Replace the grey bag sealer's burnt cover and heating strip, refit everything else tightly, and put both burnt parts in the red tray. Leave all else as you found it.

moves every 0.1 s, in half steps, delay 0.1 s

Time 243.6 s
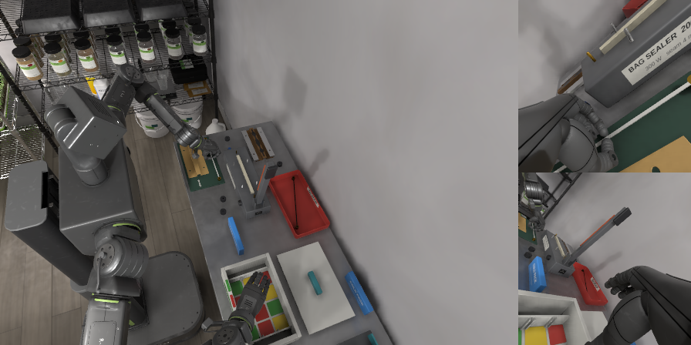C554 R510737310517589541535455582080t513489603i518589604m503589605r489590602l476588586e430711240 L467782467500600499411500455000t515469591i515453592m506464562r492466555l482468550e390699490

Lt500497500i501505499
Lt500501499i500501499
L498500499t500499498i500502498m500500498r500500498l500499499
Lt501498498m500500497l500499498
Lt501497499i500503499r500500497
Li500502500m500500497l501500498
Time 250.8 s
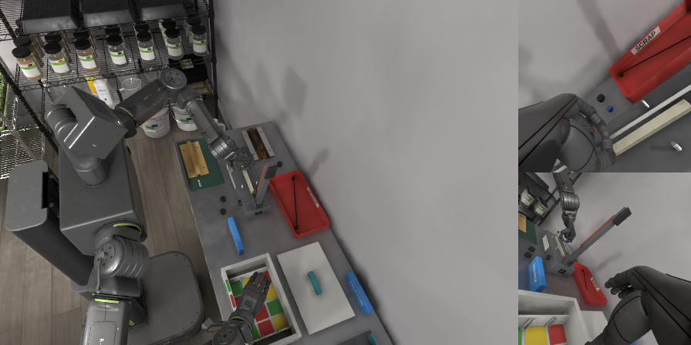C554 R510737309517589542535455582080t513489603i518589604m503589605r489590602l476588586e430711240 L504762438499600503411501454000t515468590i517457592m506463556r492465551l482466546e434692479

hold
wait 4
Lt502497498
hold
hold
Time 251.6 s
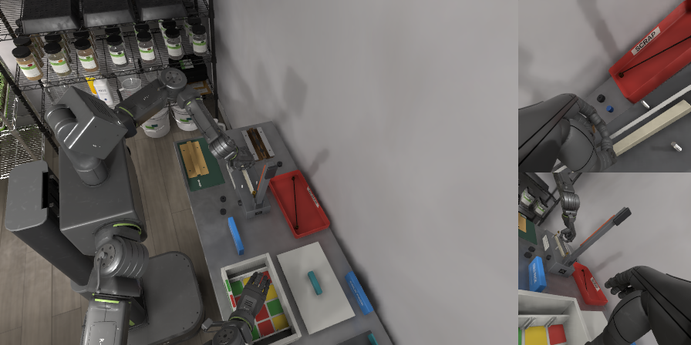C554 R510737309517589542535455582080t513489603i518589604m503589605r489590602l476588586e430711240 L504761438499600503411501454000t515468590i517457592m506463556r492465551l482466546e434692479

hold
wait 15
L497504500497498500500
L496508502496496499500
L496512502
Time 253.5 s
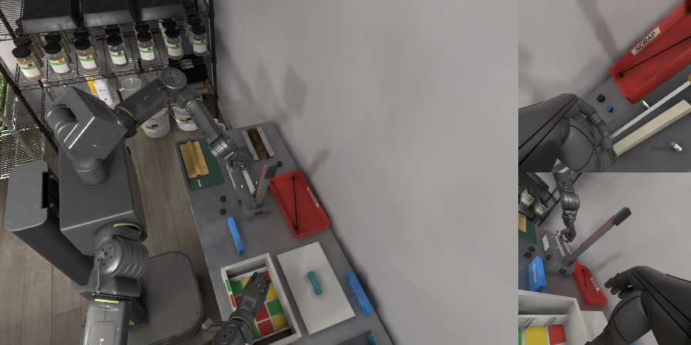C554 R510737309517589542535455582080t513489603i518589604m503589605r489590602l476588586e430711240 L504761438499600503411500454000t515468590i517457592m506463556r492465551l482466546e434692479

L497512503
L499512502
L499510502
hold
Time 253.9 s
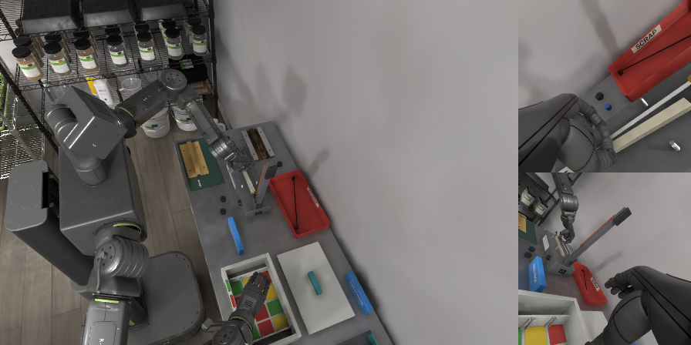C554 R510737309517589542535455582080t513489603i518589604m503589605r489590602l476588586e430711240 L504764438499600502412500453000t515468590i517457592m506463556r492465551l482466546e434694479

L497506500
hold
hold
hold
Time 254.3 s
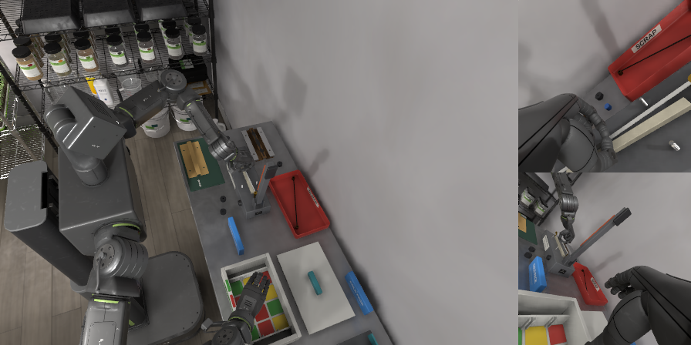C554 R510737309517589542535455582080t513489603i518589604m503589605r489590602l476588586e430711240 L504764438500600502412500453000t515468590i517457591m506463556r492465551l482466546e434694479

L497502500500502500500
L497498500500504500500
L499494502498506499500
L499490502
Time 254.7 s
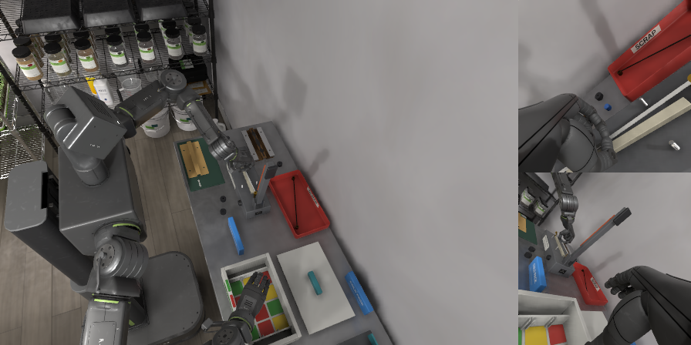C554 R510737309517589542535455582080t513489603i518589604m503589605r489590602l476588586e430711240 L504764438500600501412500453000t515468590i517457591m506463556r492465551l482466546e434694479

L499486502498504499500
L497484500500504500500
hold
hold
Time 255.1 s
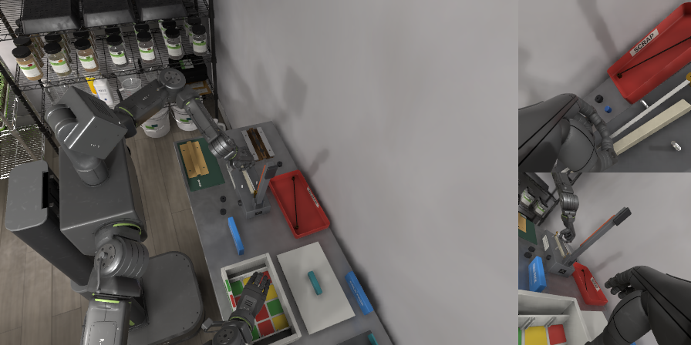C554 R510737309517589542535455582080t513489603i518589604m503589605r489590602l476588586e430711240 L505762438500600501410500456000t515468590i517457592m506463556r492465551l482466546e433693479

hold
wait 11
L497504500500504500500
L496508502500506500500
L496512502
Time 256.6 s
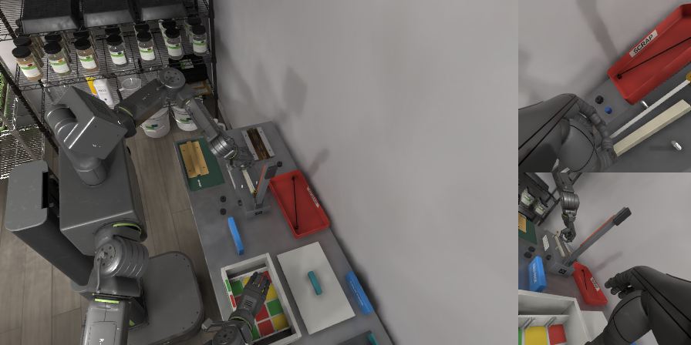C554 R510737309517589542535455582080t513489603i518589604m503589605r489590602l476588586e430711240 L505761438500600501410500457000t515468590i517457592m506463556r492465551l482466546e433693479

L497512503
L499510502
L497510500
L497506500
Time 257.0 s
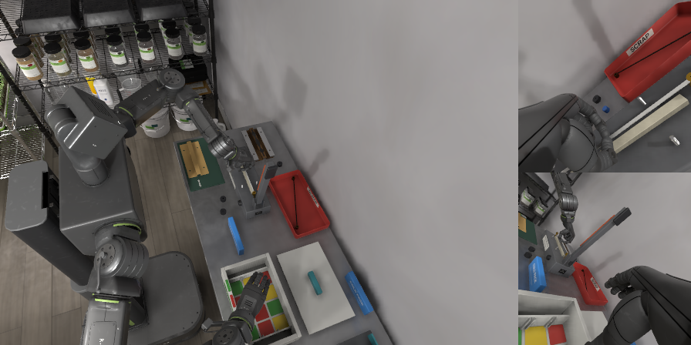C554 R510737309517589541535455582080t513489603i518589604m503589605r489590602l476588586e430711240 L504764438500600501409500459000t515468590i517457592m506463556r492465551l482466546e432694480

hold
hold
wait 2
L497496500
L497490500
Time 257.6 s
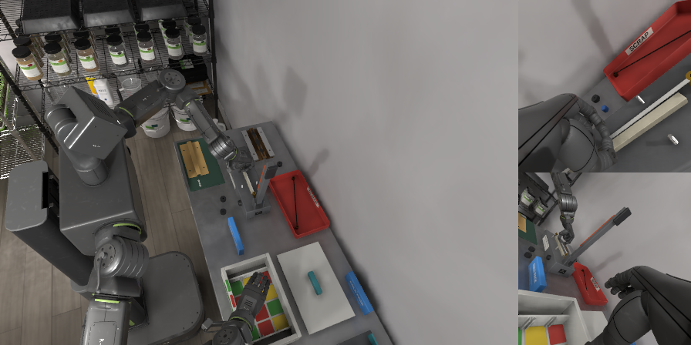C554 R510737309517589542535455582080t513489603i518589604m503589605r489590602l476588586e430711240 L504765438500600501409500459000t515468590i517457592m506463556r492465551l482466546e432695480

L499486502502500501500
L499486502
L498486499
L498486499503500500500
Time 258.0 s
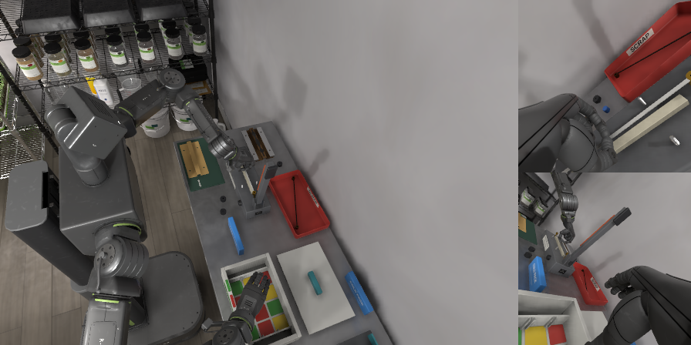C554 R510737309517589542535455582080t513489603i518589604m503589605r489590602l476588586e430711240 L504763438499600502409500459000t515468590i517457592m506463556r492465551l482466546e432694480

hold
hold
hold
hold
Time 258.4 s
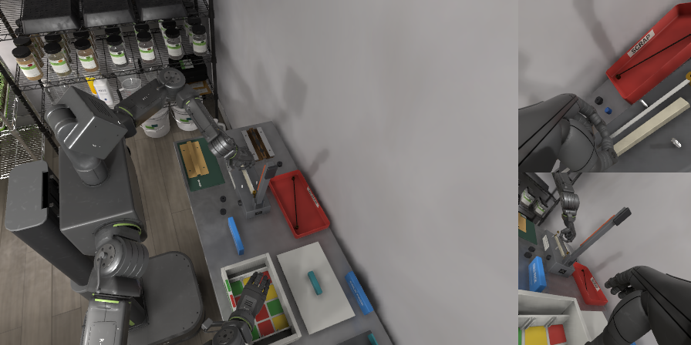C554 R510737309517589542535455582080t513489603i518589604m503589605r489590602l476588586e430711240 L504761438499600503409500459000t515468590i517457592m506463556r492465551l482466546e433693479

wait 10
L497504503
L496508502497502500500
L496512502
L496512502
L499510502
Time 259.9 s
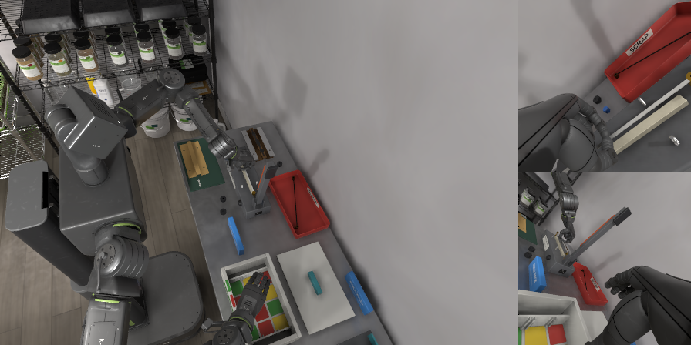C554 R510737309517589542535455582080t513489603i518589604m503589605r489590602l476588586e430711240 L504763438499600502409500459000t515468590i517457592m506463556r492465551l482466546e432694480

L499510502
hold
hold
hold
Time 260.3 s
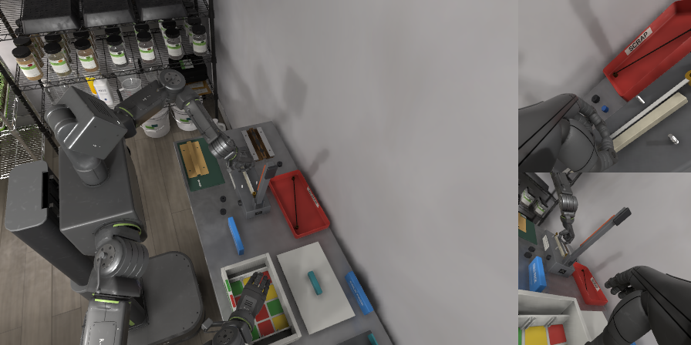C554 R510737309517589542535455582080t513489603i518589604m503589605r489590602l476588586e430711240 L504764438499600502409500459000t516468590i517457592m506463556r492465551l482466546e433695480

hold
Lt500497499
hold
hold
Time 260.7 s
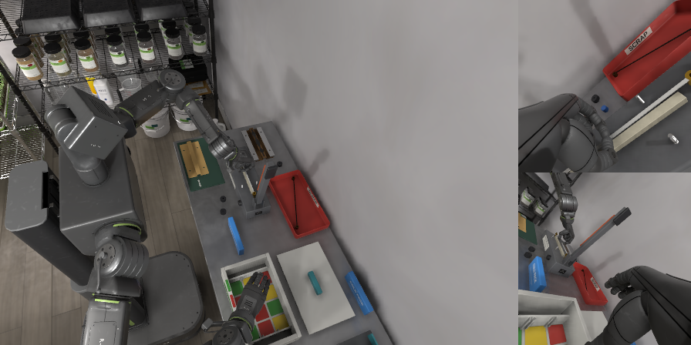C554 R510737309517589542535455582080t513489603i518589604m503589605r489590602l476588586e430711240 L504764438499600502409500459000t516468590i517457592m506463556r492465551l482466546e433695480

L497506500
L497512500e505502497
L497518500e505504497
L497516503t500498499i500502499e505502497
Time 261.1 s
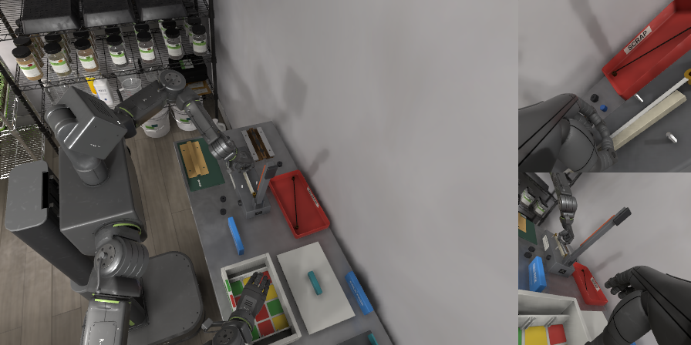C554 R510737309517589542535455582080t513489603i518589604m503589605r489590602l476588586e430711240 L504766438499600502409500459000t516468590i517457592m506463556r492465551l482466546e433695479

L496512502t500499500i500501500
Lt500501500i500499500
Lt500502500
Lt500503500i500498500
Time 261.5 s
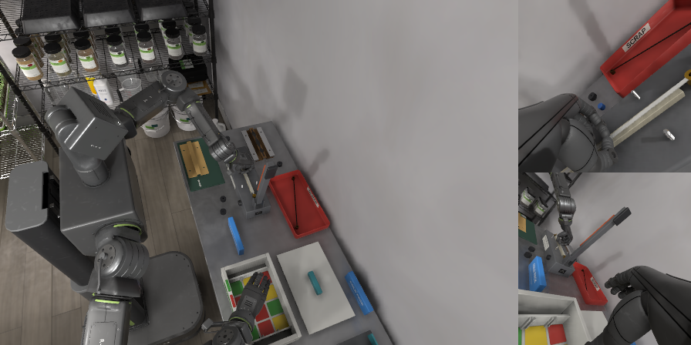C554 R510737309517589542535455582080t513489603i518589604m503589605r489590602l476588586e430711240 L504768438499600502409500459000t516468591i517456592m506463556r492465551l482466546e433695479

Lt500503500i500497500
Lt499506500i499492500m500500502r500500502l500500501
L500498500i498492500m500500504r500501502l500501502
Lt499503500m500500505r500501503l500501502
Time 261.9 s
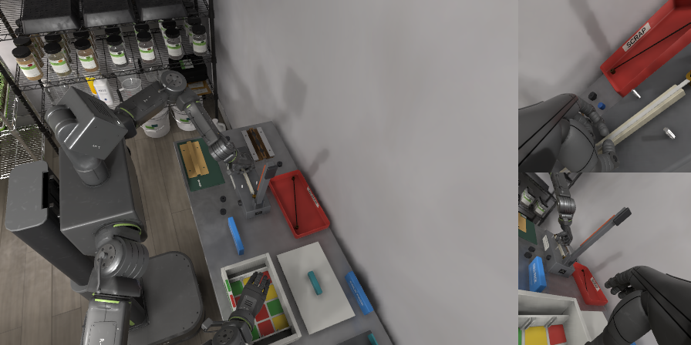C554 R510737309517589542535455582080t513489603i518589604m503589605r489590602l476588586e430711240 L504768438499600502409500459003t515473590i516451592m506464557r492465552l482466546e433695479

Ll500501502
Lr500500502l501501502
Ll500500501
Lm499500501r500500501l500500501
Lr500500501l500500501
Lm500500501
hold
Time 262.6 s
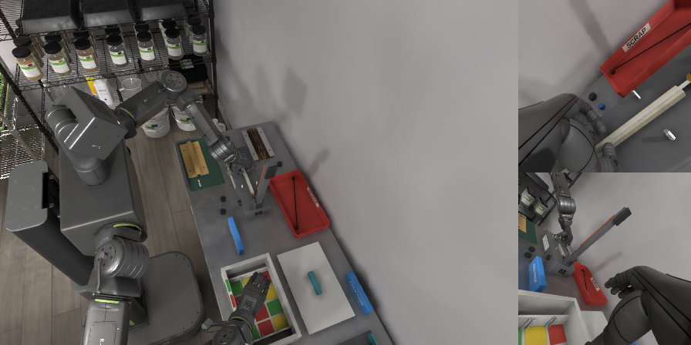C554 R510737309517589542535455582080t513489603i518589604m503589605r489590602l476588586e430711240 L504768438499600502409500459007t514475590i515446592m505464562r492466555l482467550e433695479

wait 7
L497498500
L497488500498500499500
L497478500497500497500
L497478500
hold
